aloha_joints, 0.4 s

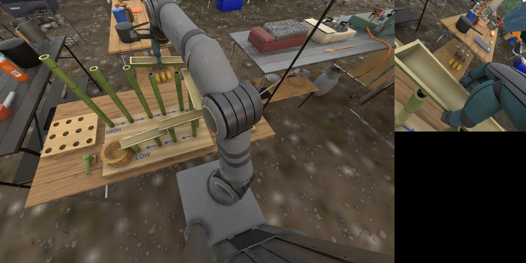R joints -31 12 -20 73 4 58 14, 544 136 349, 0 14 -99, 100 0 0, 40, tips 13 12 104, 17 65 105, 3 65 105. Torso joints 416. Base. Head -17 59. Camera 5 139 653, 50 -15 -86, -29 -96 0
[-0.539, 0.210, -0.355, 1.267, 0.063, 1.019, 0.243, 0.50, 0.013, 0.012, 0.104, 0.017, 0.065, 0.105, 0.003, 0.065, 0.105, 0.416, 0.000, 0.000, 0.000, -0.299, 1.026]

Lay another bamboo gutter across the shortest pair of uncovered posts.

[-0.535, 0.211, -0.356, 1.265, 0.067, 1.019, 0.238, 0.31, 0.014, 0.029, 0.101, 0.017, 0.054, 0.104, 0.003, 0.059, 0.104, 0.416, 0.000, 0.000, 0.000, -0.296, 1.027]
